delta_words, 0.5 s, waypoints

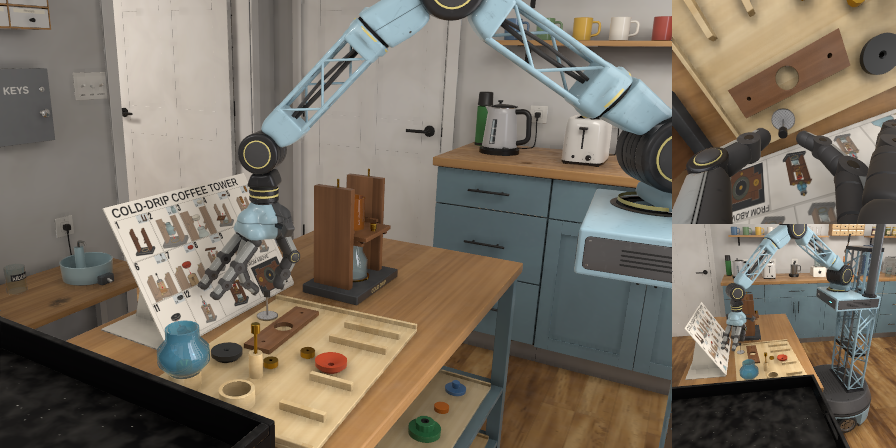R -141 469 1187, 0 100 0, -83 0 -55, 34, tips 0 -30 176, 30 123 158, 0 27 178, -30 125 157. Camera 1358, 0 28 96, 100 -1 0

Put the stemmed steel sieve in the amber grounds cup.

R right 1 down 14 tipaway 0 close 15t500507500i500502499m500491500r500500501
